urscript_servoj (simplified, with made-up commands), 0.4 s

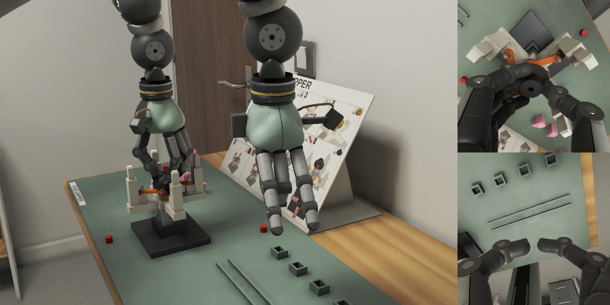R joints 122 48 -125 110 -73 16 -107, 501 -287 182, 0 0 -100, -26 -97 0, 8, tips 0 -13 129, 23 103 129, 0 12 131, -23 101 130. L joints 110 10 -111 112 -67 12 143, 429 2 143, 0 0 -100, -68 73 0, 21, tips 0 17 144, 23 -11 145, 0 -22 147, -23 -12 145. Torso joints 781. Base. Camera 172 -856 479, 40 86 -32, 90 -43 -4
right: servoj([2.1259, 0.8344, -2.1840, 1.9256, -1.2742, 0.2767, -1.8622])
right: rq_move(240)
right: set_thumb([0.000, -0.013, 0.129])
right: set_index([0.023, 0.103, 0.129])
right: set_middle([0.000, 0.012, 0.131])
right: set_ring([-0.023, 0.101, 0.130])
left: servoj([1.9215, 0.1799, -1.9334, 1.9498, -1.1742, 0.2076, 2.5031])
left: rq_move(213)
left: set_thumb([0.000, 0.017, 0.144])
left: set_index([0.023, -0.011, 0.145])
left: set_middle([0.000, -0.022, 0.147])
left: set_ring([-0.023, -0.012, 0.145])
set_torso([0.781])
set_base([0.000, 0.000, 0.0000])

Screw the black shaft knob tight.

right: servoj([2.1263, 0.8337, -2.1839, 1.9237, -1.2748, 0.2782, -1.8634])
right: rq_move(239)
right: set_ring([-0.023, 0.103, 0.130])
left: servoj([1.9914, 0.1567, -2.0250, 1.9542, -1.0638, 0.2478, 1.6041])
left: rq_move(247)
left: set_thumb([0.000, -0.009, 0.131])
left: set_index([0.023, 0.001, 0.139])
left: set_middle([0.000, 0.002, 0.138])
left: set_ring([-0.023, 0.002, 0.140])
set_base([0.000, 0.000, -0.0001])
